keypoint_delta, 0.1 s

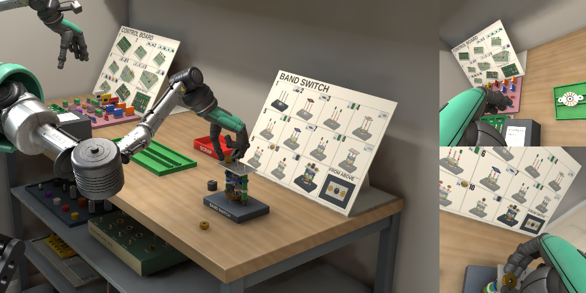R 24 551 1443, -1 100 0, 98 1 20, 15, tips 15 33 124, 23 62 124, 6 64 125, -10 40 65, -21 39 58. L -421 397 1798, 0 100 0, -39 0 -92, 96, tips 15 12 123, 21 -106 124, 4 -106 125, -13 -107 122, -28 -104 102. Base. Camera 1525, 0 34 94, 100 -1 0

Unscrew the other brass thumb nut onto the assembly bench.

R500500499519501494482501506t502518494i499494499m500491496r500500498l500500498 L500500500 B500500500
